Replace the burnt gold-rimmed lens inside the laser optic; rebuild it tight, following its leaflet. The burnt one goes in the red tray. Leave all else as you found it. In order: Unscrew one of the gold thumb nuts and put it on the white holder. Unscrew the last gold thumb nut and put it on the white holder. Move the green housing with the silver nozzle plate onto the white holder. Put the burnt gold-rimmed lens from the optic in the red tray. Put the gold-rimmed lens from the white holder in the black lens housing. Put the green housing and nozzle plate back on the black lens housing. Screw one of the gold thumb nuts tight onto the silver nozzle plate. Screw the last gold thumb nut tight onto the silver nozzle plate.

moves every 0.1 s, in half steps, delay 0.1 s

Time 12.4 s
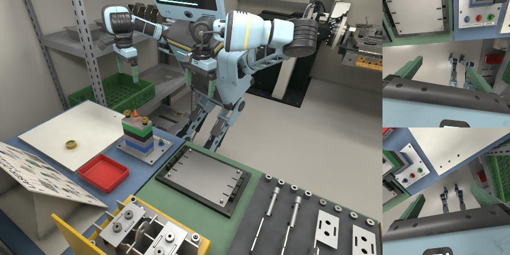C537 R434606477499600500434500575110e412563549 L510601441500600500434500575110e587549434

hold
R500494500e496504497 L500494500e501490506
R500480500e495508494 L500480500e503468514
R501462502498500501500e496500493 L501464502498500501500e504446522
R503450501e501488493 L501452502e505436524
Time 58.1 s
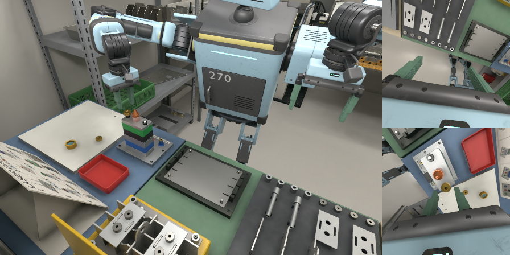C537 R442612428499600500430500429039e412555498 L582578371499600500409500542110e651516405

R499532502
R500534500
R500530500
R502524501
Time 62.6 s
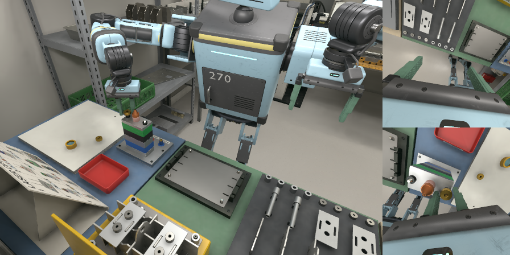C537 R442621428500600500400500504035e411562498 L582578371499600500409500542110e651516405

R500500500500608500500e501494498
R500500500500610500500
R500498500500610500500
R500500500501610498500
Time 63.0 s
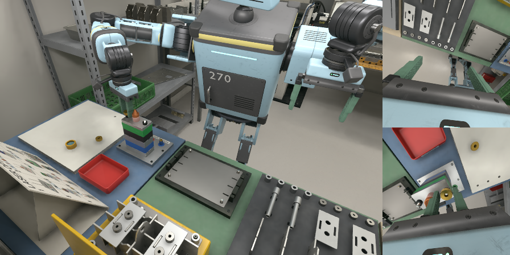C537 R442621428499600500436500577032e411561498 L582578371499600500409500542110e651516405

R500500500500610500500e500498500
R500500500500608500500
R500500500500608500500e499496504
R500502500500610500500
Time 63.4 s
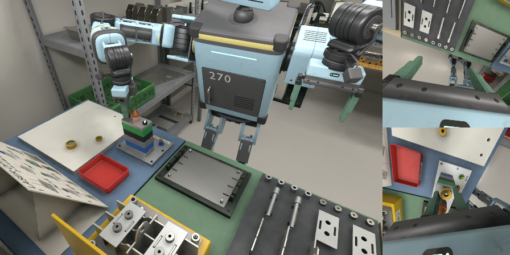C537 R442621428500600500513500599032e411561498 L582578371499600500409500542110e651516405

R500500500500610500500e501494498
R500500500500610500500
R500498500500610500500
R500500500500610500500e501496498
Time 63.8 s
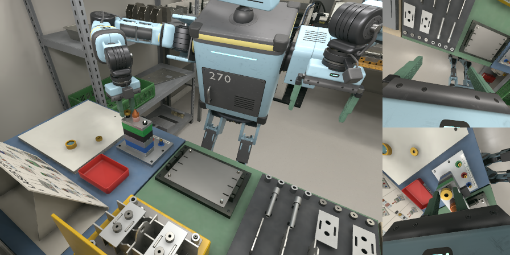C537 R442621428500600500582501557032e411560498 L582578371499600500409500542110e651516405

R500500500500610500500
R500500500500608500500
R499502502500610500500e501498498
R498500499500610500500
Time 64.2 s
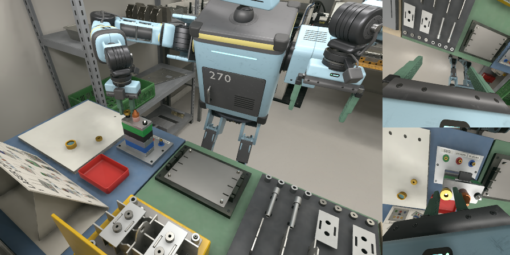C537 R442621428500600500597500477032e411560498 L582578371499600500409500542110e651516405

R500498500500610500500
R500500500500608500500e501492498
R500500500500608500500
R500500500501610498500
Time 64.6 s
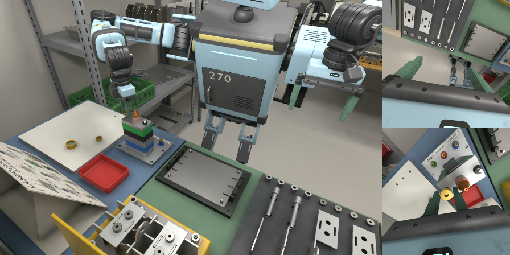C537 R442621428499600499549500413032e411559498 L582578371499600500409500542110e651516405

R500500500501610498500
R500500500500610500500e501492498
R500500500500602500500
R501500498500562500500
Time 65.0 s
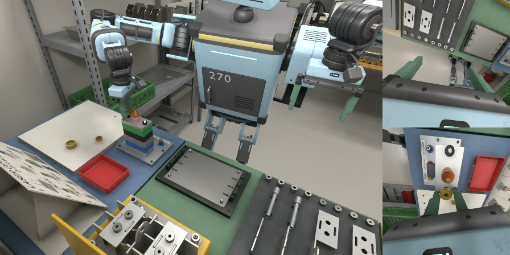C537 R442621428500600499468499405032e411559498 L582578371499600500409500542110e651516405

R500500500500514500468
R500500500500458500500
R500500500500412500500
R498500499500394500500e501500496
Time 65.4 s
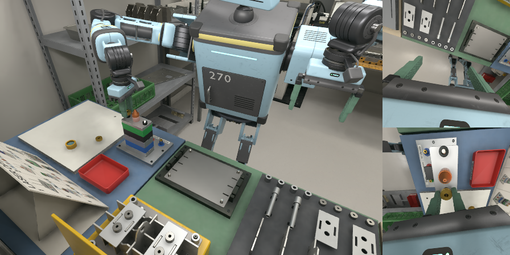C537 R442621428500600500473500404026e411559498 L582578371499600500409500542110e651516405

R498500499500390500500
R498500499500390500500
R498500499499390502500e500500500
R498500499499390502500
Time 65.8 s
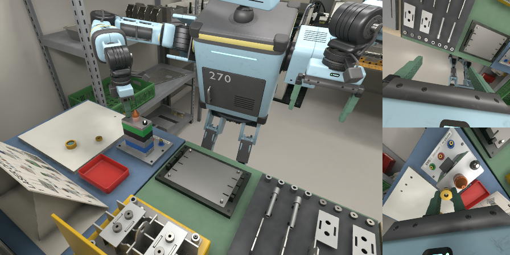C537 R442621428500600500553500415026e411560498 L582578371499600500409500542110e651516405

R498500499500390500500
R500500497500392500500
R500500497498392499500e500500500
R500500497498390499500
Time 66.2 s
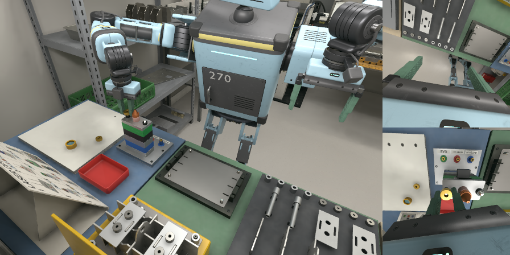C537 R442621428500600500598500482026e411560498 L582578371499600500409500542110e651516405

R500500497498390499500
R500500497498390499500e500500500
R500500497498390499500
R500500497498390499500
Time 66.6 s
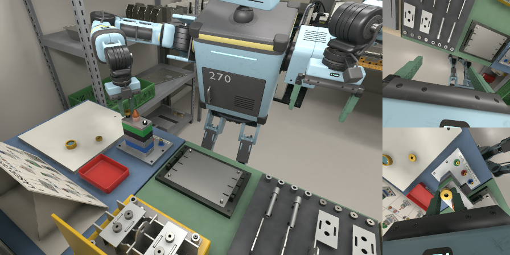C537 R442621428499600500579500561026e411560498 L582578372499600500409500542110e651516405

R500500497498390499500e499498504
R500500497498390499500
R501500498498390499500
R501500498498390499500
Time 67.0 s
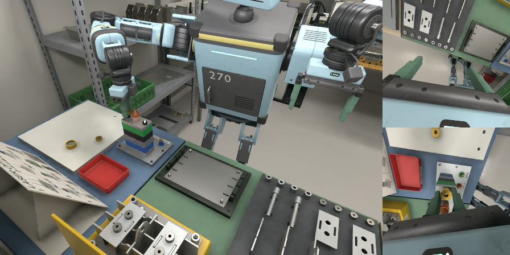C537 R442621428500600500508500600026e411560498 L582578371499600500409500542110e651516405

R501500498499390502500e500498500
R501500498499390502500
R501500498498390499500
R501500498498392499500
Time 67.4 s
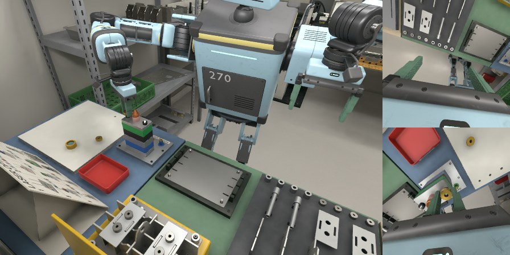C537 R442621428499600500431500572026e411561498 L582578371499600500409500542110e651516405

R501500498498390499500e500502500
R501500498498390499500
R501500498498398499500
R500500500498436499500
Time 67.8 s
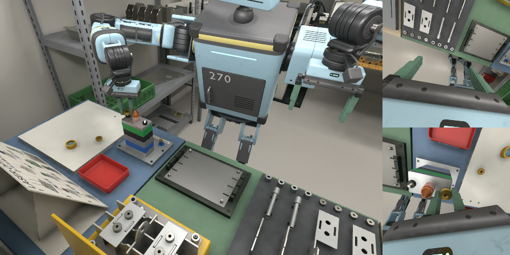C537 R442621428499600500400499499026e411562498 L582578371499600500409500542110e651516405

R500500500500478500500
hold
hold
R501500498500546500510e501490498
